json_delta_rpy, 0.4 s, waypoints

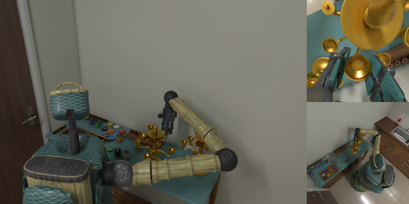R 500 -411 267, -2 4 -100, 88 47 1, 40. Camera -870 -461 1174, 88 9 -46, 13 -99 4

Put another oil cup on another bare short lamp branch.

{"arm": {"position": {"x": -2.5, "y": 0.4, "z": -13.3}, "rotation": {"roll": -0.4, "pitch": 0.3, "yaw": -0.5}, "grip": 0.27}}
